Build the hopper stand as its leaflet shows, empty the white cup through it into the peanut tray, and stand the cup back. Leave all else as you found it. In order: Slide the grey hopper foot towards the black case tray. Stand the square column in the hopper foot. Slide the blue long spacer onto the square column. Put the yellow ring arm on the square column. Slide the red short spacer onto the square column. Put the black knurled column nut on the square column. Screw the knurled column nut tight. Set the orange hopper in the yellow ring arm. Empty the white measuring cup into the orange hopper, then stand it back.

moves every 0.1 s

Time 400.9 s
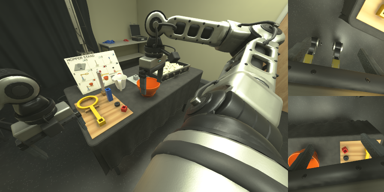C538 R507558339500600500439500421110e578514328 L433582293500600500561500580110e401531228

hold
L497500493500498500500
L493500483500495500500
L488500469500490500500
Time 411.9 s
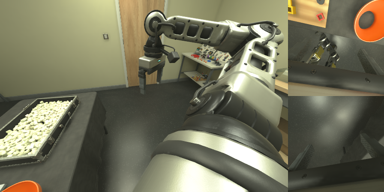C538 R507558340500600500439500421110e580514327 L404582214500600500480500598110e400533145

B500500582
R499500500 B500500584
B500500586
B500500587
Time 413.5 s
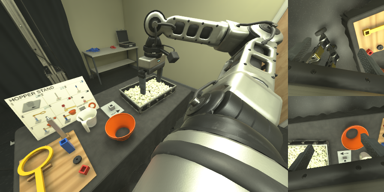C538 R507558340500600500439500421110e580514327 L404582214500600500480500598110e401533145

B500500561
R501500500 B500500557
B500500552
B500500547
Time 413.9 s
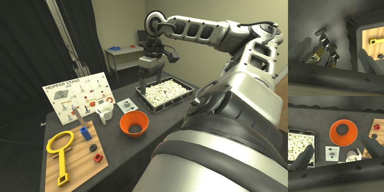C538 R507558340500600500439500421110e579514328 L404582214500600500480500598110e401533144

B500500541
L500500501 B500500536
B500500531
B500500525
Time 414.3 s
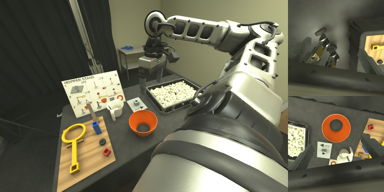C538 R507558340500600500439500421110e578514328 L404582215500600500480500598110e402533144

B500500519
R501500500 B500500513
L500500501 B500500507
hold
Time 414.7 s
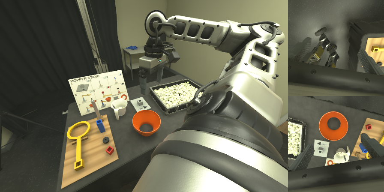C538 R507558340500600500439500421110e578514329 L404582215500600500480500598110e402533143

hold
hold
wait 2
R499501500499501501500
R497503501498504502500
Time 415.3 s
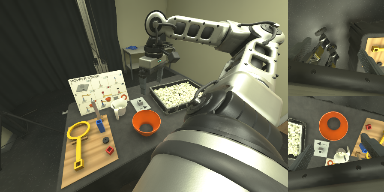C538 R507558340499600500439499421110e578514329 L404582215500600500480500598110e402533143

R495505501496507503500e500508503
R493506501494509505500e500513504
R490508502493511506500e500516505
R487510502491513506500e497517507
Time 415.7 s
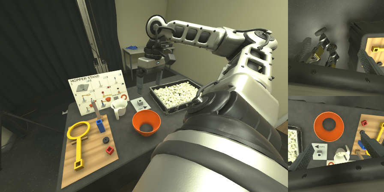C538 R504560340492599492430489430110e578519330 L404582215500600500480500598110e402533143

R484511501490515507500e498518506
R481512501488516507500e495521508
R477513500486518506500e492522510
R473514500485518505500e488521512
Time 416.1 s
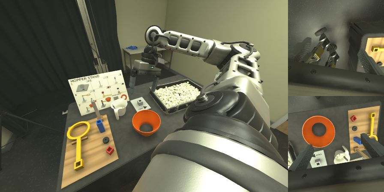C538 R496566341479595478417471452110e575528334 L404582215500600500480500598110e402533143

R470515499484519504500
R466515497483519503500e482522514
R464515495483518501500
R461514494483518498500e474522514
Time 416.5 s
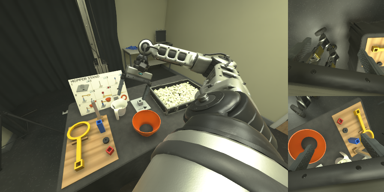C538 R482573339468587462410460485110e567539339 L404582215500600500480500598110e402533143

R460513493484517496500e472511514
R459511493486517495500e470499514
R460512492487517493500e467497513
R461512492488516491500e467499511
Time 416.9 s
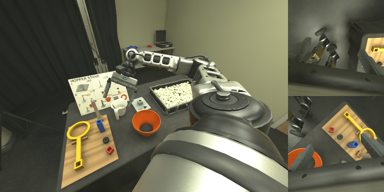C538 R464577336464580453407468517110e554540345 L404582215500600500480500598110e402533143

R462512493490515489500e465495510
R465510495493516489500e466491508
R468508498496516489500e468486506 Le501499500
R471508501498516488500e469484505
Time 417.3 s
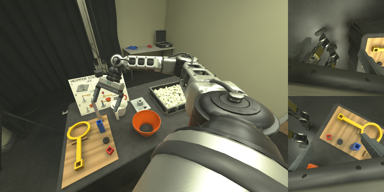C538 R449582334466580451410487541110e539538349 L404582215500600500480500598110e402533143

R474507504500516489500e470481502 Le501501500
R477506507502515490500e474479500
R481503510503515491500e476480499
R484501512504514492500e481478497
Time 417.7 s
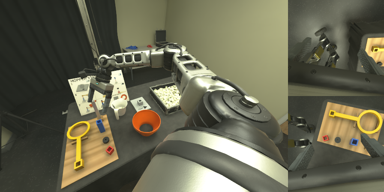C538 R439584337469586460421500561110e527529349 L404582215500600500480500598110e402533143

R487500514505513493500e483478496
R489499514505512495500e486482496
R491497514505511496500e489484496
R494497513504509497500e492486496
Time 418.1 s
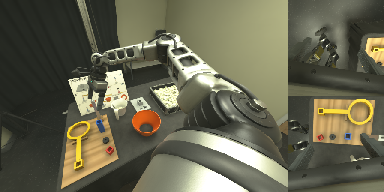C538 R434584343470591472433501574110e521521347 L404582215500600500480500598110e402533143

R495497510503507498500e493490497
R497499506502505498500e495494498
R498499504e497495498
Re499498499
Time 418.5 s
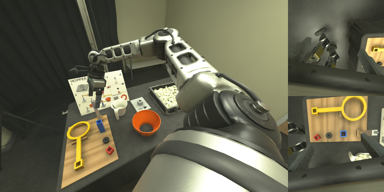C538 R433583346471593477439501579110e518517346 L404582215500600500480500598110e402533143

hold
hold
R507507508501506499500
R515514518502513498494
